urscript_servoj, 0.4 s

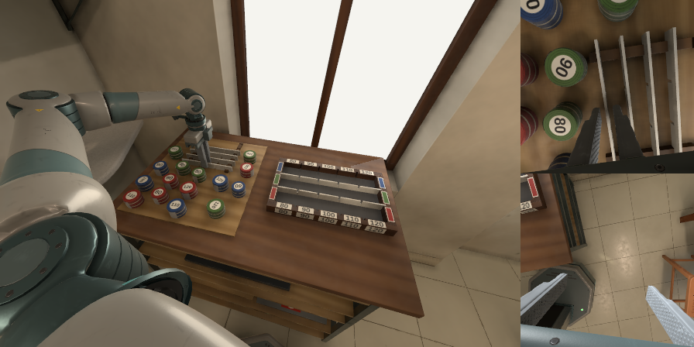R joints -26 130 34 120 -58 75 -134, 473 -338 283, 0 0 -100, 0 -100 0, 128. L joints 94 78 -105 94 -90 78 -53, 516 596 36, 0 0 -100, 93 36 0, 20. Torso joints 650. Base. Head 35 43. Camera 122 48 580, 59 41 -69, 57 -82 0
servoj([-0.4502, 2.2690, 0.5963, 2.0859, -1.0053, 1.3049, -2.3423]) # right
rq_move(0) # right
servoj([1.6362, 1.3689, -1.8373, 1.6425, -1.5709, 1.3659, -0.9311]) # left
rq_move(215) # left
set_torso([0.650])
set_base([0.000, 0.000, 0.0000])
set_head([0.6080, 0.7592])

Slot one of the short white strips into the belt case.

servoj([-0.4492, 2.2693, 0.5967, 2.0853, -1.0043, 1.3059, -2.3428]) # right
servoj([1.6343, 1.3661, -1.8527, 1.6396, -1.5726, 1.3474, -0.9312]) # left
set_base([0.000, 0.000, -0.0001])
